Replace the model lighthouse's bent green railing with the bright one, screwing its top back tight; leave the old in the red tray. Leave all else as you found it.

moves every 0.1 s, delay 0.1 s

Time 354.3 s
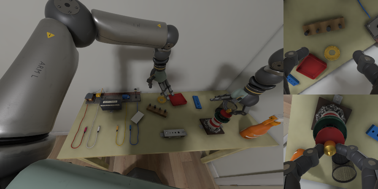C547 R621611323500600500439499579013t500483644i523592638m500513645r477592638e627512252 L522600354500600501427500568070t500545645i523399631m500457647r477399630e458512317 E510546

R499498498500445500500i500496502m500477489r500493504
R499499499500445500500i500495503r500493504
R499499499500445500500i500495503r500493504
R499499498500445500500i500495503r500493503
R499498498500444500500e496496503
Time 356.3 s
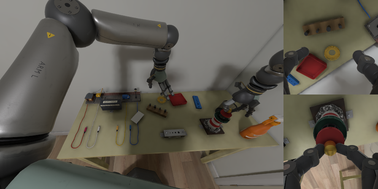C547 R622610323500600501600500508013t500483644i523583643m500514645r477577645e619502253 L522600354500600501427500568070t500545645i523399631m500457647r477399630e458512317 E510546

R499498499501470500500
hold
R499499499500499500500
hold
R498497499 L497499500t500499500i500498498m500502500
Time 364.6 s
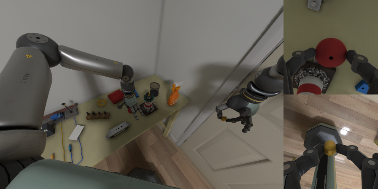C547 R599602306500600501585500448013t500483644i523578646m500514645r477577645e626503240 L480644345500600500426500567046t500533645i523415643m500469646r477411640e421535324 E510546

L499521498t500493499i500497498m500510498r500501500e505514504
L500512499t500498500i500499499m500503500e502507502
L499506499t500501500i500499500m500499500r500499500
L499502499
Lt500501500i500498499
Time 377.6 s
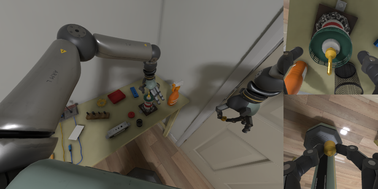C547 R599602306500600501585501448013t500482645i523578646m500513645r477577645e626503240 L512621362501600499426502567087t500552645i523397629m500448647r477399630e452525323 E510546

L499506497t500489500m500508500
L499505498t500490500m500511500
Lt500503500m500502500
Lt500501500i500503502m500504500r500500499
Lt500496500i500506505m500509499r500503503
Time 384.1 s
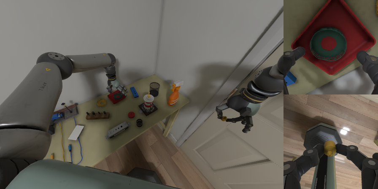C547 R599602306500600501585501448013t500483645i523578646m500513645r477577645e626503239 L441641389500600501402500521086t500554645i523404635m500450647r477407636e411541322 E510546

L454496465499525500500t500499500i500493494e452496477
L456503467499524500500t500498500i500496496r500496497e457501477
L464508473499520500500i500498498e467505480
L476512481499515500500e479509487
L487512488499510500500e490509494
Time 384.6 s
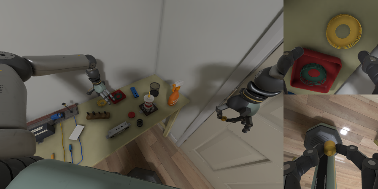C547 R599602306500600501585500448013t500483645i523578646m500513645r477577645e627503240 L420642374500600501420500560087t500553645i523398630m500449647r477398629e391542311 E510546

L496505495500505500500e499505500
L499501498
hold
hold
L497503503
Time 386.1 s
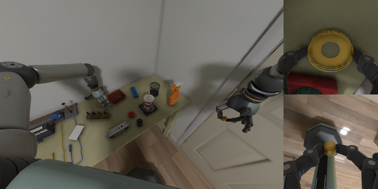C547 R599602306500600501585500448013t500482645i523578646m500513645r477577645e626503240 L415653376500600500424500565070t500545645i523398629m500457647r477398629e392548313 E510546

L500495498t500497500i500506505m500515498r500506505
L500490499t500493500i500506505m500511499r500506505
L504477499t500488499i500506505m500513498r500506505
L510464498i500506505r500506505
L521455496i500507505r500507505
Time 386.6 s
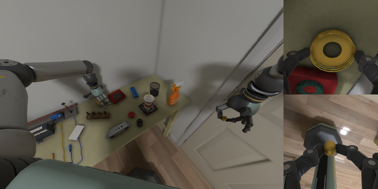C547 R599602306500600501585500448013t500482645i523578646m500513645r477577645e627503240 L416647375501600500424500565068t500547645i523405635m500461646r477404635e392546312 E510546

L532452494t500490499
L542454493
L547460493500501500500t500491500i500503502r500504502e521477509
L552464493i500504502r500504503e527475511
L554468492r500505503e532473511
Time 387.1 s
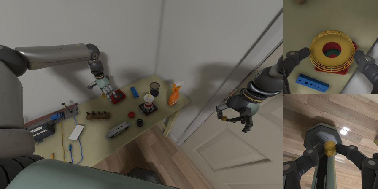C547 R599602306500600501585500448013t500483645i523578646m500513645r477577645e626503240 L439622372500600501424500565069t500546645i523413641m500460646r477413641e398532313 E510546

L554472491e535474510
L555474491t500490499i500504502r500499499e538475509
L556476491500501500500i500504502r500500499e541478509
L557478491i500504502r500501500e542484509
L559481491t500491500i500503501r500504502e545486507
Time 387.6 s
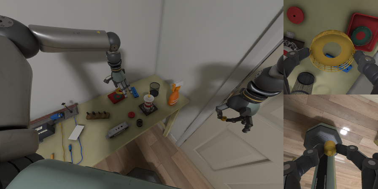C547 R599602306500600501585500448013t500482645i523578646m500513645r477577645e626503240 L470608368500600501425499566068t500546645i523418644m500460646r477416642e418519318 E510546

L558484492i500503501r500505502e548485504
L559485492500501499500e550488503
L559487491e550495503
L555493491t500490499i500501501r500502501e548501503
L550498492
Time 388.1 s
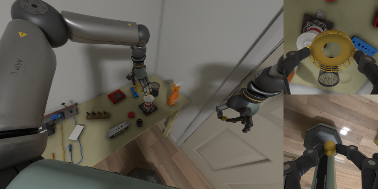C547 R599602306500600501585500448013t500482645i523578646m500513645r477577645e626503240 L501601364500600500426500567068t500546645i523421645m500460646r477422645e443513319 E510546

L536505494
L521509496
L507506498
L500501498
hold
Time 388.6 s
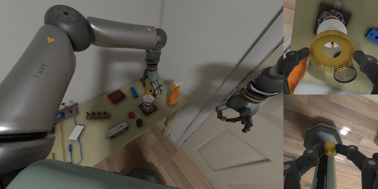C547 R599602306500600501585500448013t500483645i523578646m500513645r477577645e626503240 L513604362500600500425500567068t500546645i523422645m500460646r477423645e452516319 E510546

hold
L499499499500501500500
hold
L498500499
L497502499
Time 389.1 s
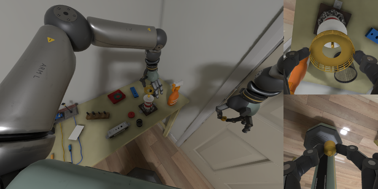C547 R599602306500600501585501448013t500483645i523578646m500513645r477577645e626503240 L513604362500600500426500567068t500546645i523422645m500460646r477423645e453516320 E510546

L497509499
L498519499
L499527499
L499529498
L498526498
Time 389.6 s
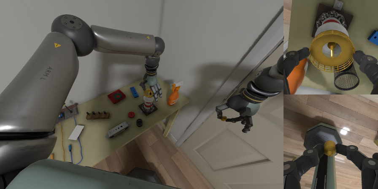C547 R599602306500600501585501448013t500483645i523578646m500513645r477577645e626503240 L513614362500600500426500567068t500546645i523422645m500460646r477423645e452521322 E510546

L498520498
L498514499
L499510499
L499506499
hold
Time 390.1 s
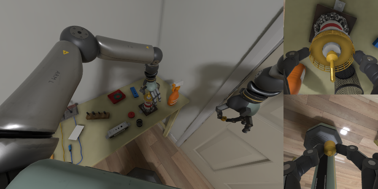C547 R599602306500600501585500448013t500483645i523578646m500513645r477577645e626503240 L513623362500600500426500567068t500546645i523422645m500460646r477423645e453527324 E510546

hold
Lt500494500m500511499
Lt500498500m500504500
Lt500501500m500499500
hold
Lm500499500
L499499498t500501500
Lm500499500
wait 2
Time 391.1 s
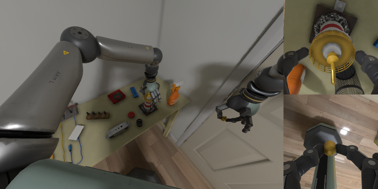C547 R599602306500600501585500448013t500483645i523578646m500513645r477577645e626503240 L513623362500600500426500567073t500548645i523422645m500457646r477423645e452527324 E510546

Lt500501501
hold
L498499499
Lt500503500i500489494m500497500r500489494
Lt500505499i500486492m500493500r500484491
Lt500506499i500486492m500493500r500482489
Li500487491r500485490
L498498499t500505500i500490492m500495500
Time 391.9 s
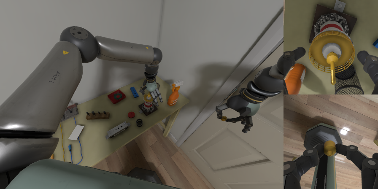C547 R599602306500600501585501448013t500483645i523578646m500513645r477577645e626503240 L512623362500600500426500567086t500554645i523405636m500451646r477404634e452527324 E510546

Rt500516493m500477489 L498489499t500502500i500495496r500494495
L499478499i500496497e503486495
L499463500t500498500
L497455496t500496500i500496496m500503500
L489468478t500493500m500506500
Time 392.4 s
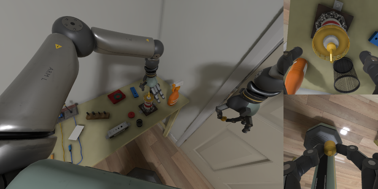C547 R599602306500600501585501448013t500483644i523578646m500513645r477577645e626503240 L512609361500600501426500567090t500555645i523401632m500448646r477400631e451519321 E510546

L479493459t500490500m500509500
L474514451t500490500m500511500e462501501
L475527451t500492500m500511500e467509503
L478536455t500494500m500505500e475516505
L481542459t500494500m500505500
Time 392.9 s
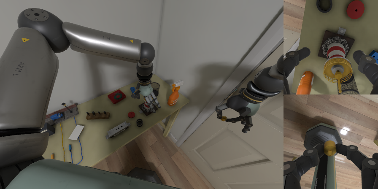C547 R599602306500600501585500448013t500483644i523578646m500513645r477577645e626503240 L501617338500600501426499567065t500544645i523402633m500461646r477400631e434520322 E510546

L484545467499500500500t500493500
L488544475t500501500m500507500
L493536486t500497500i500498498m500511499r500501500
L496526494i500496496m500500501r500498498
L498513498i500498498m500496501r500496496
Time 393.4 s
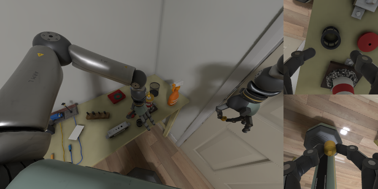C547 R599602306500600501585500448013t500483644i523578646m500513645r477577645e626503240 L496638328500600500426500567052t500539645i523403634m500470646r477402633e431532325 E510546

Lt500498500i500495495r500496496
Lm500498500r500496496
hold
L499501498r500496496
L499509497e505503501
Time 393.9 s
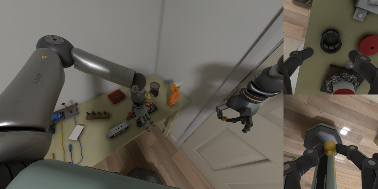C547 R599602306500600501585501448013t500483644i523578646m500513645r477577645e626503240 L496639328500600500426500567055t500538645i523402633m500465647r477401633e431533326 E510546

L500518497t500498500m500502500
L500521498t500495500m500506500
L499519498t500491500m500509500
L498510499t500489500m500506500
Lt500494500m500506500
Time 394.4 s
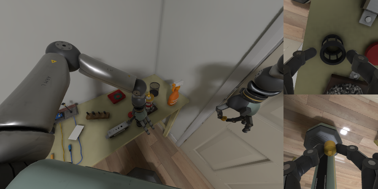C547 R599602306500600501585500448013t500483644i523578646m500513645r477577645e626503240 L496648327500600500426500567041t500531645i523402633m500472647r477402633e433538327 E510546

L499499499t500494500m500505500
Lt500497499i500496496m500507498r500496497
Lt500494498i500498498m500511497r500498499
L499496499t500491497i500502501m500515495r500503502
L499490499i500504503r500507506
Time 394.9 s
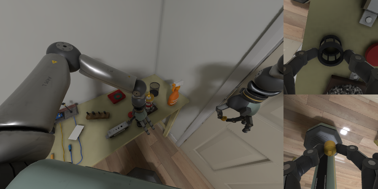C547 R599602306500600501585501448013t500483644i523578646m500513645r477577645e626503240 L496648327500600500426500567037t500529645i523405635m500474647r477402633e433538327 E510546

L499478500t500490498i500504503m500515496r500507505
L500467503i500502502r500504503
L503456507i500501501r500503502e496473493
L505450512r500505503e498469491
L508449518r500503502e502470490
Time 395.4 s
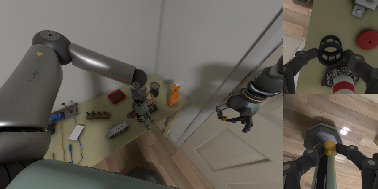C547 R599602306500600501585500448013t500483644i523578646m500513645r477577645e626503240 L497629330500600501426500567037t500528645i523410639m500474647r477411640e431526324 E510546

L510450523r500503502e507472490
L512453527i500501500r500503502e512477492
L514456531r500502501e518479492
L515460535e527475489
L517464538e534477489
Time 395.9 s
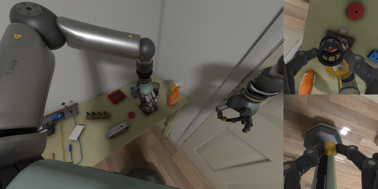C547 R599602306500600501585500448013t500483644i523578646m500513645r477577645e626503240 L505604345500600500426500567037t500528645i523416643m500474647r477415642e438512318 E510546

L518473539r500502501
L516484536
L511497526
L505506515501499500500
L500507506r500502501
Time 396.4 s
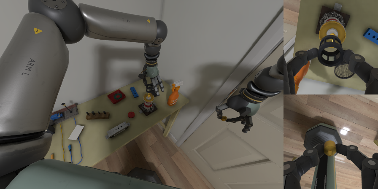C547 R599602306500600501585501448013t500483644i523578646m500513645r477577645e625503240 L512598361500600499426500567037t500528645i523417643m500474647r477416643e453511317 E510546

hold
hold
hold
L499502498
L498506499
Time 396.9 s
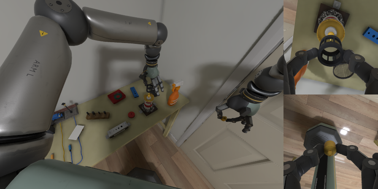C547 R599602306500600501585501448013t500483644i523578646m500513645r477577645e626503240 L512599362500600500426500567037t500528645i523417643m500474647r477418643e453512317 E510546

L497514499
L498523498
L498528498
L498528499
L499522499
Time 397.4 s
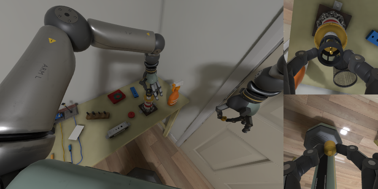C547 R599602306500600501585500448013t500483644i523578646m500513645r477577645e626503240 L512610362500600500425500567037t500528645i523417643m500474647r477418644e452517320 E510546

L499517498
L499512498
L498509499
hold
hold
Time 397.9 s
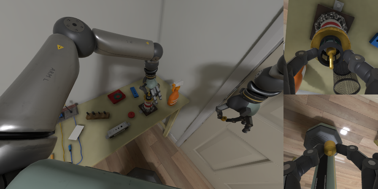C547 R599602306500600501585501448013t500483644i523578646m500513645r477577645e626503240 L512617362500600500425500567037t500528645i523417643m500474647r477418644e452522322 E510546

L499499499
hold
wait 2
Lt500492498i500495497m500512497r500501500
L498500499t500497499i500498499m500505499
Lt500501500i500501500m500499500r500499500
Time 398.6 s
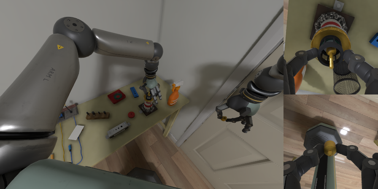C547 R599602306500600501585500448013t500483644i523578646m500513645r477577645e626503240 L512617362500600500426500567038t500529645i523415643m500473647r477419644e452522322 E510546

L499500498i500501501r500499500
Lt500501500
Lt500501500m500499500
L499500499t500502500i500497498m500498500r500497498
Lt500504500m500496500
Lt500504500r500497498
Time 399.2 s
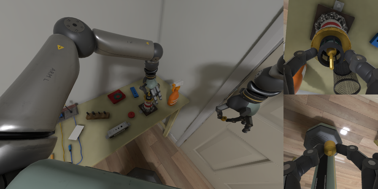C547 R599602306500600501585500448013t500483644i523578646m500513645r477577645e626503240 L512618362500600500426500567044t500532645i523414642m500470647r477416642e452522322 E510546

Lt500502500i500494496r500494496
Li500490493r500489492
Li500489492r500487491
Li500490492r500489492
Li500493494r500493494
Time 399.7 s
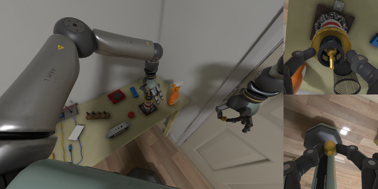C547 R599602306500600501585501448013t500483644i523578646m500513645r477577645e626503240 L512618362500600500426500567048t500534645i523403634m500468647r477402633e452522322 E510546

Li500495496r500496497
hold
L498494499t500502500m500497500
L498487499
L499476499t500502500
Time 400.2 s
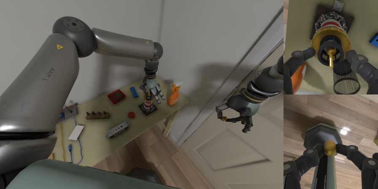C547 R599602306500600501585500448013t500483644i523578646m500513645r477577645e626503240 L512615362500600500426500567051t500535645i523398629m500466647r477398630e452521322 E510546

L498469498t500501500m500500499
L482479490t500504500m500497500r500500499
L462497480t500507500m500494500
L450516475r500499499
L450530475e453509501
